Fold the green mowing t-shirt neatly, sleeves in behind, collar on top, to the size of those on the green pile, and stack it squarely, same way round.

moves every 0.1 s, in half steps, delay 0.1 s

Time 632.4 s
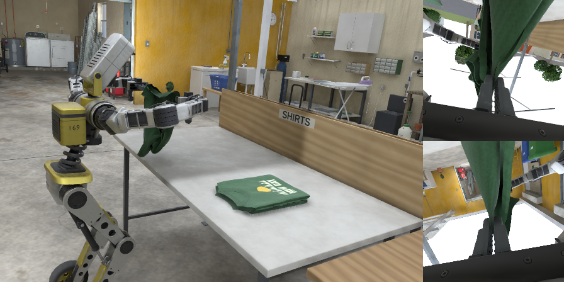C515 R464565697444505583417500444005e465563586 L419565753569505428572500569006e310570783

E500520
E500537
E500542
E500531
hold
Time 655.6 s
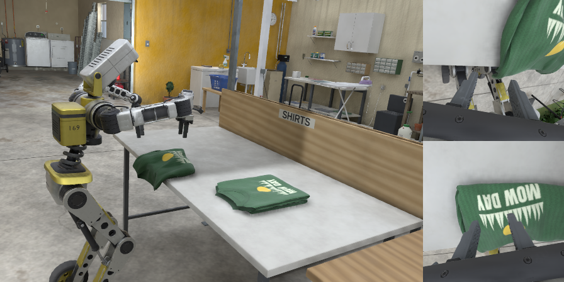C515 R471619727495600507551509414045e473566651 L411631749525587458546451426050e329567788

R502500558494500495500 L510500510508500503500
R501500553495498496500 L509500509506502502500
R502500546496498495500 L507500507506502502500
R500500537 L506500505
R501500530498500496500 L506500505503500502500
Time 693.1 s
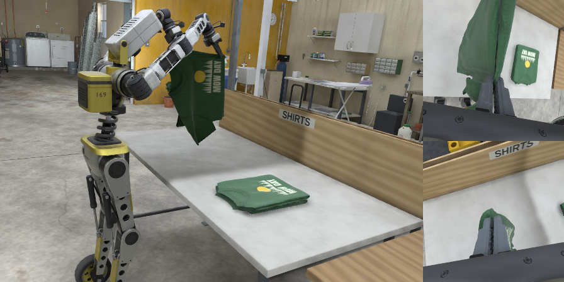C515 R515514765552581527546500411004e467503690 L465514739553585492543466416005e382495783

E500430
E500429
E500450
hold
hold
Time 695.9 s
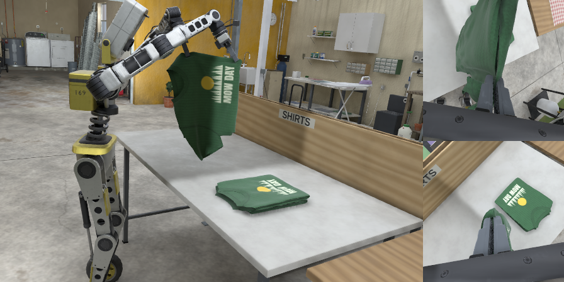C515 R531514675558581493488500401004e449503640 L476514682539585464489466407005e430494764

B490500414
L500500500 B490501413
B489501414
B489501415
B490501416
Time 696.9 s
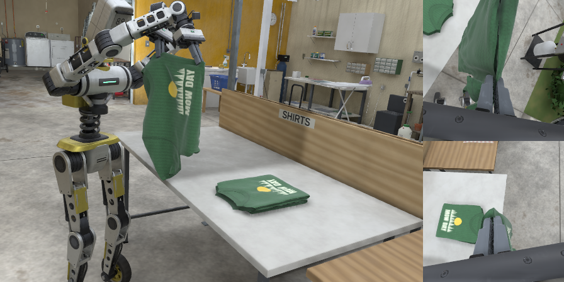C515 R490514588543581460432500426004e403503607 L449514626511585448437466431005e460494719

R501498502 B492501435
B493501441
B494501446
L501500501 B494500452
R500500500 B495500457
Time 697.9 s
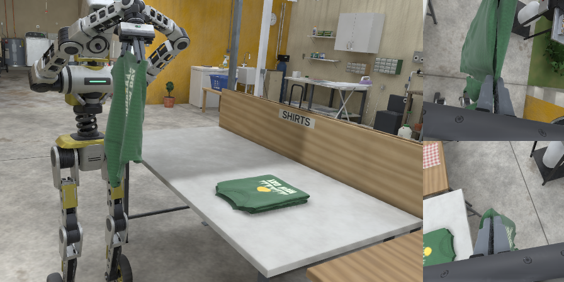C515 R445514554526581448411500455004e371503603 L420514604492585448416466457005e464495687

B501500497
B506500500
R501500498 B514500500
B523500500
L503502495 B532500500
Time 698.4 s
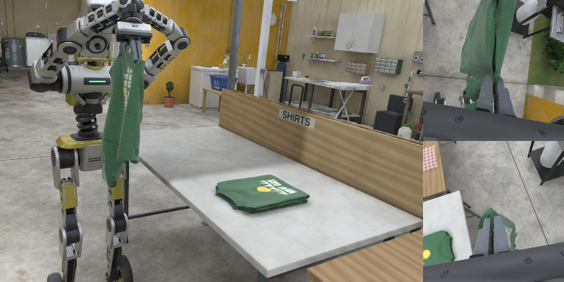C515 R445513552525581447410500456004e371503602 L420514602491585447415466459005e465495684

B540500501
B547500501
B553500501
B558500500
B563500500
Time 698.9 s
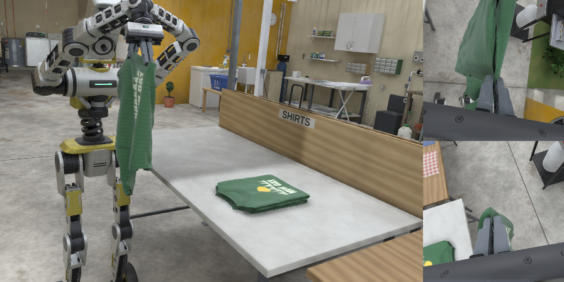C515 R458514534526581447410500456004e384503584 L433514584492585447416466459005e478495666

B567500501
B570500501
B571500501
B572500501
B572500501
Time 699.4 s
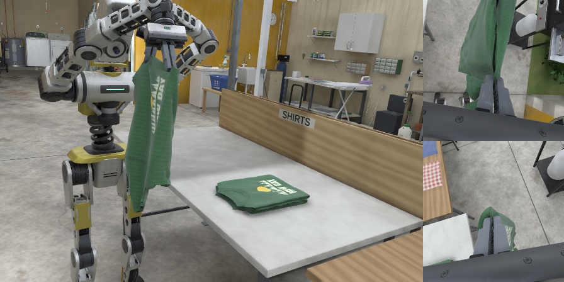C515 R479514504526581447410500456004e405503555 L454514554492585448416466458005e498495637

B571500501
B568500501
B564500501
B559500500
B554500500
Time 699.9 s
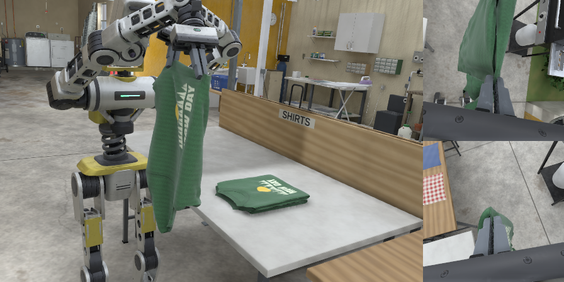C515 R501514474526581447410500456004e426503524 L476514524492585448416466458005e519495607

B548500501
B541500501
B533500500
B525500500
B517500500
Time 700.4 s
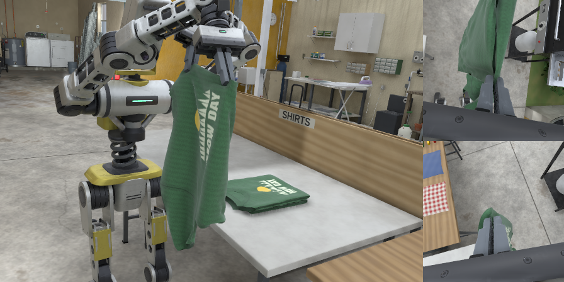C515 R515514454526581447410500456004e440503505 L490514505492585448416466458005e533495588

B508500500
hold
hold
hold
hold
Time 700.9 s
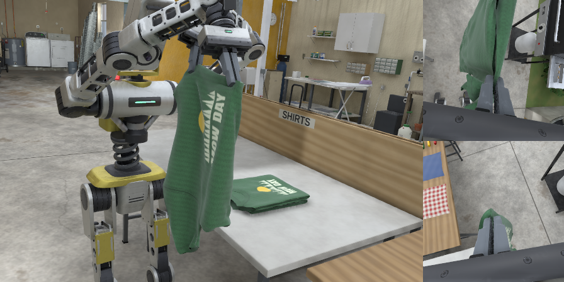C515 R517514451526581447410500456004e443503501 L492514501492585447416466458005e536495584

hold
L500500500
hold
hold
hold
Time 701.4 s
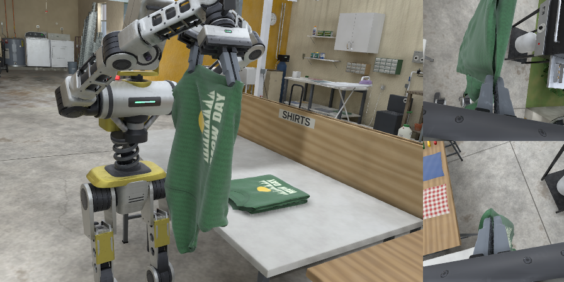C515 R517514451526581447410500456004e443503501 L492514501492585447416466458005e536495584

hold
hold
hold
hold
hold
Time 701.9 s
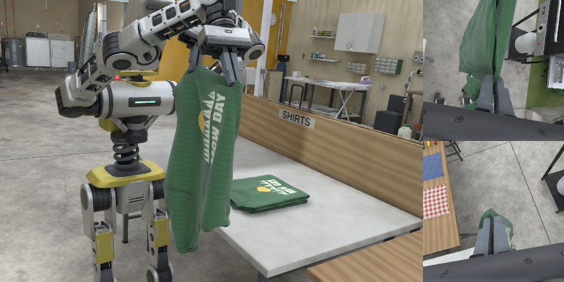C515 R517514451526581447410500456004e443503501 L492514501492585448416466458005e536495584

hold
hold
hold
hold
hold
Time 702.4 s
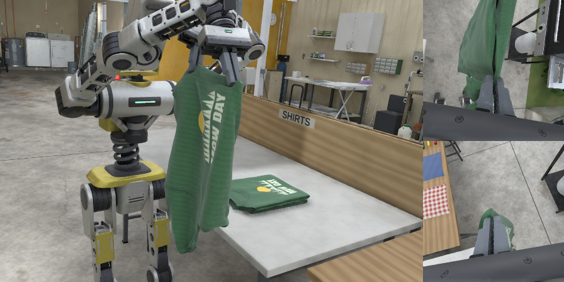C515 R517514451526581447410500456004e443503501 L492514501492585448416466458005e536495584

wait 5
B501500502
B502500507
B502500514
B502500521
B503500527
R500500503 B504500533
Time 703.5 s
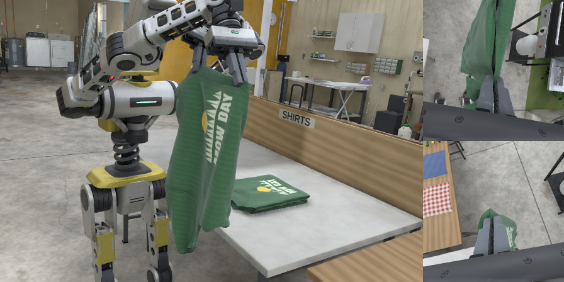C515 R522514454528581448412500452004e446503501 L495514503494585447417466455005e536495587

L502500501 B505500539
R503500500 B505500545
B506500550
B506501555
R501500501 B507501560
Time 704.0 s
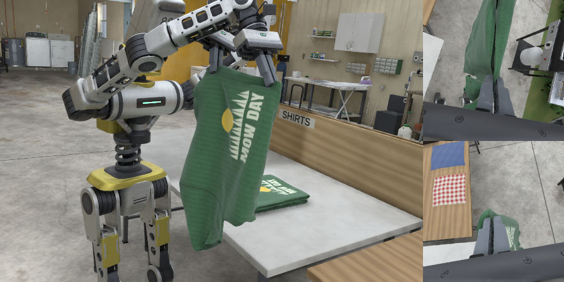C515 R542514467535581453420500440004e460504502 L508514511502585447425466443005e536495601

L501500501 B508501565
B508500569
R500500500500498500500 B508500573
B509500576
R501498502 B510501579
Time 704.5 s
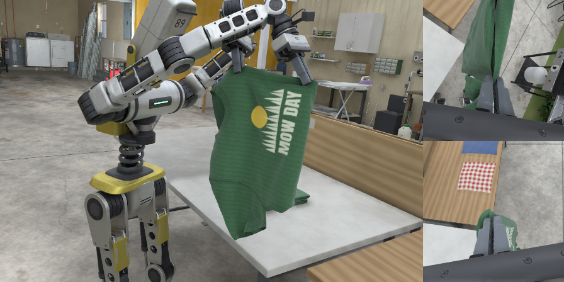C515 R570514494545581463437500422004e482504508 L526514528514585449441466427005e531495622

B510501582
L501500502500498500500 B509501584
L499498503 B509501585
B510501586
B511501587
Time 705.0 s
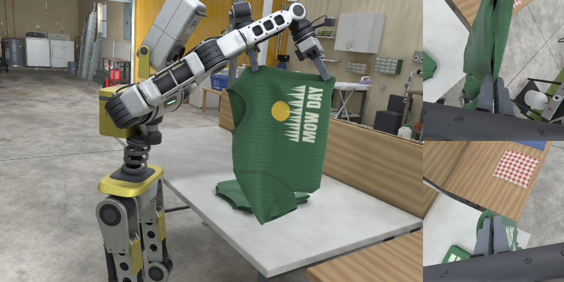C515 R594514535554581479464499407004e505504523 L541514555529585456466466412005e518495646

B510501587
B510501587
B510500586
B510500585
B510501583
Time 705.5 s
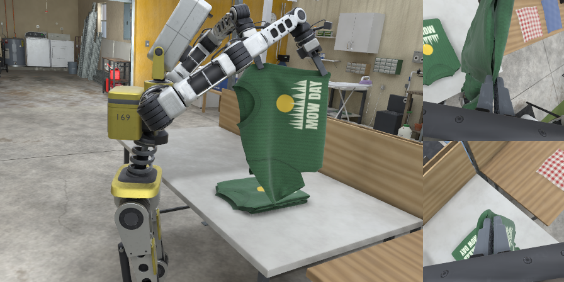C515 R604514584558581497495499400004e524504544 L548514587542585467496466406005e497495665

B509501580
B509501578
B509500575
B508500571
R501500498 B508501567
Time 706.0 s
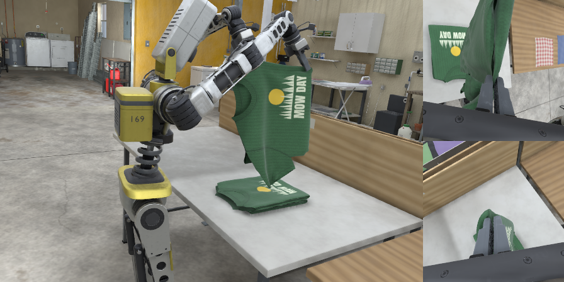C515 R599514630557581514525499403004e534504569 L545514616550585481523466409005e473495677

B507501563
B507500558
L501500498 B506500553
B506500548
B505500542
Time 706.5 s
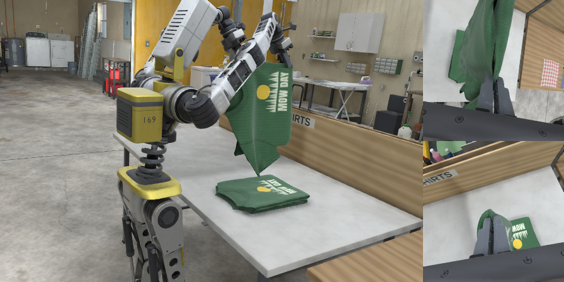C515 R586514663552581527546500411004e537504588 L537514637553585493543466417005e453495680

R500500500 B504500536
B503500530
R503498497 B503500524
B502500518
L501500499 B502500511
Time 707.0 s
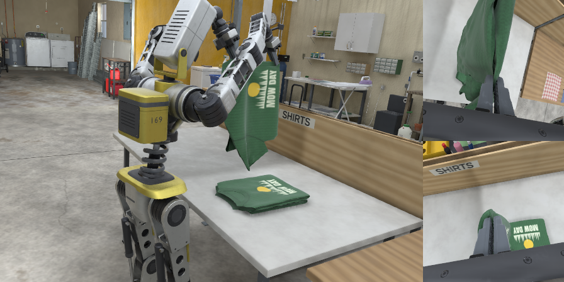C515 R576514680548581533557500418004e537503600 L530514648553585500554466423005e442495680

R501500499 B501500505
hold
hold
hold
hold
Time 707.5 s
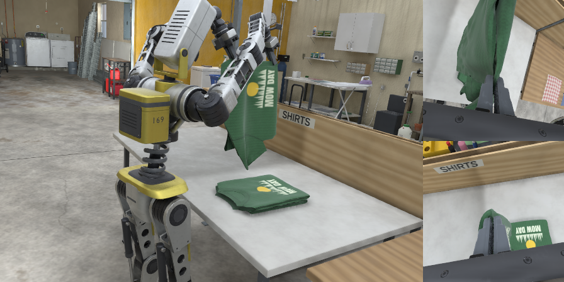C515 R575514683548581534559500419004e538503601 L529514650553585501555466424005e441495680

L500500500
E494506
E475521
E453538
E442547
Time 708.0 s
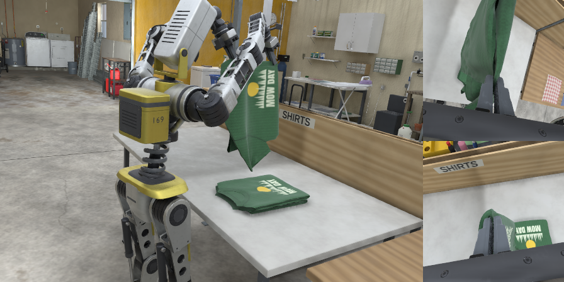C515 R575514683548581534559500419004e538503601 L529514650553585501555466424005e441495680

E452539
hold
hold
hold
hold
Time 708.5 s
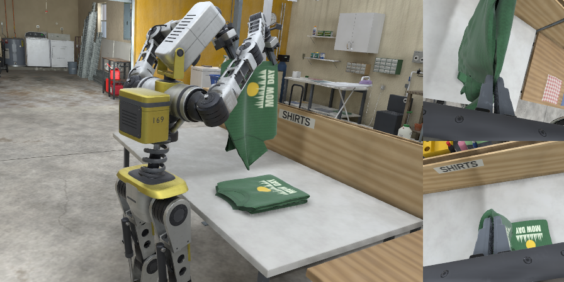C515 R575514683548581534559500419004e538503601 L529514650553585501555466424005e441495680

hold
hold
hold
hold
hold
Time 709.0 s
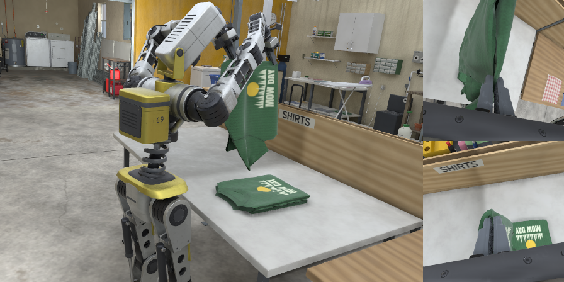C515 R575514683548581534559500419004e538503601 L529514650553585501555466424005e441495680

hold
hold
hold
hold
hold
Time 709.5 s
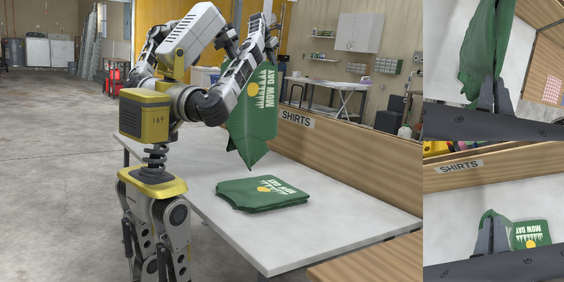C515 R575514683548581534559500419004e538503601 L529514650553585501555466424005e441495680

hold
hold
hold
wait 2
L500502500
R503502499 L502504501
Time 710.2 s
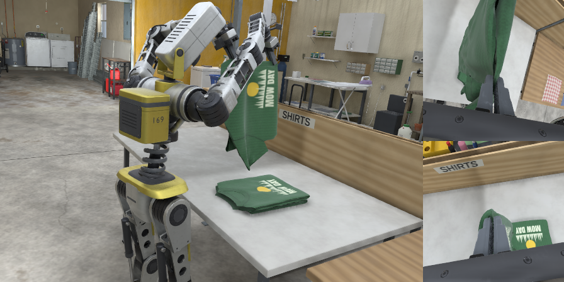C515 R575514683548581534559500419004e538503601 L529514650553585501555466424005e441495680

R507506500500502500500 L505508503500502500500
R511508497 L507512504
R513510498500504500500 L509518505500504500500
R516512496500506500500 L510522503500504500500
R516516496500506500500 L510526503500506500500
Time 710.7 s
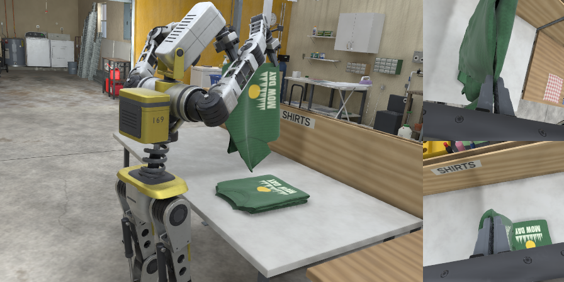C515 R577516682548581533557500418004e539504601 L531518651553585499553466422005e441496681

R516520493500506500500 L510528503500506500500
R515522490500506500500 L509530501500506500500
R514524487500506500500 L507530500502506501500
R513528486 L506532494
R511532485 L507534488
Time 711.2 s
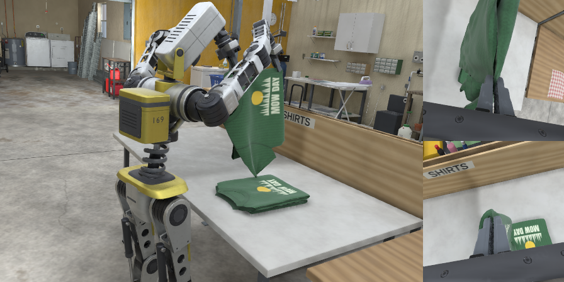C515 R581522680550581530552500415004e545505598 L533525651553585497549467419005e443499684

R510534483 L510534483499500502500
R509534480499500502500 L511532481
R512532479 L513532478501500503500
R513532478499500502500 L514530476
R515530474499500502500 L515530474499502502500
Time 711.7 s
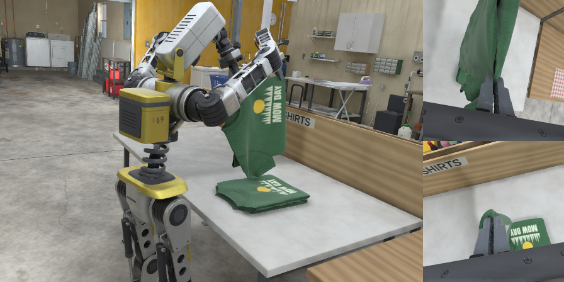C515 R584530675550581530552500414004e554506590 L536534646551586497549468419005e446501684

R516528472 L516530472
R517528471499500502500 L517528471499500502500
R517528471498500503500 L517526471499500502500
R518528469 L517526471
R518528469497500501500 L518528469497500501500
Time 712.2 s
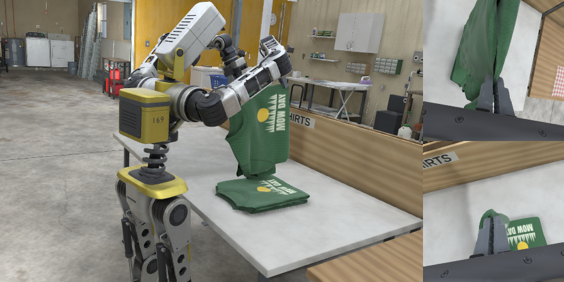C515 R589538668548583529552500414004e562508582 L541542639550586496549468419005e453501682

R518528469496500500500 L519528467e526496483
R518528469496500502500 L518528469
R519528467496500502500 L518526469499500502500
R520526465 L519526467
R522526466497500501500 L520526465497500501500
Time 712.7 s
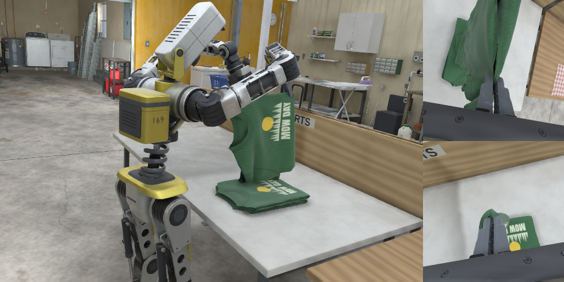C515 R594546659548584526552498414004e568511574 L546550630549587494549467419005e461501677

R522526466495500501500 L520528465
R519528467 L520526465497502501500
R519528467497500501500 L519526467
R520526465496500502500 L520526465
R520524465495500501500 L520526465497500501500
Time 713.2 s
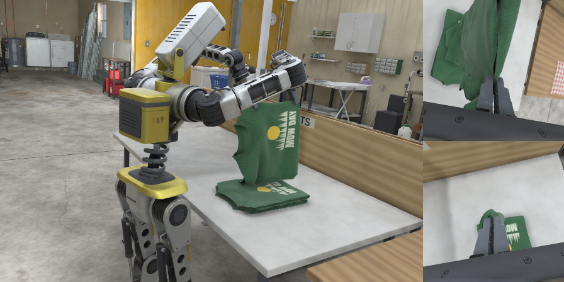C515 R599553650547585524551496414004e572514566 L551557621548587492549466419005e469503673

R520524465 L520524465496500500500
R520524465496500500500 L520522465
R521522464496500500500 L520522465497500498500
R521522464496500500500 L521522464496500500500
R522522466496500500500e506506474 L521522464496500500500
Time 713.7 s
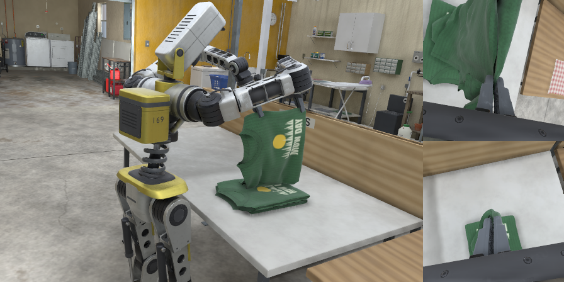C515 R605559641547586521551493415004e575517559 L557563612549587490548463420005e477505667

R522524466496500500500e503504474 L520522465496500500500
R520522465496500500500 L520522465497502498500
R518522464496500500500 L520522465497502498500
R519522467496500500500 L519522467494500499500
R520524470496500500500 L517524471
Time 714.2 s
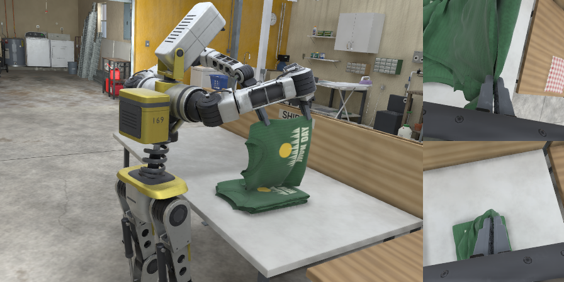C515 R610565632547587517551489415004e577520551 L563569603549586486547460421005e484509660

R516524472496500500500 L516524472496500500500
R515524474496500500500 L515524474496500500500
R514522476 L514522476495500497500
R513522478497500501500 L513520478
R511520481497500501500 L511518481497502498500
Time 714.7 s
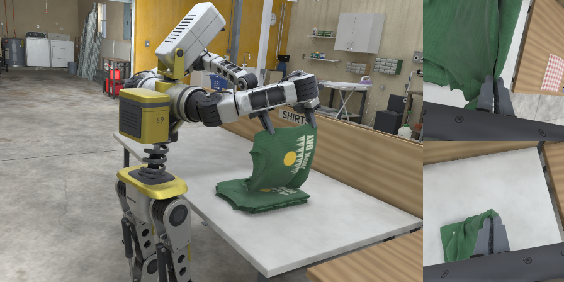C515 R615572625547587514551487415004e578523546 L567576596550585483547457423005e489513656

R509516484 L509516484
R507514488498500499500 L507514488497500501500
R506510490 L506510490
R504508493 L504508493497500501500
R502504497 L502504497498500499500
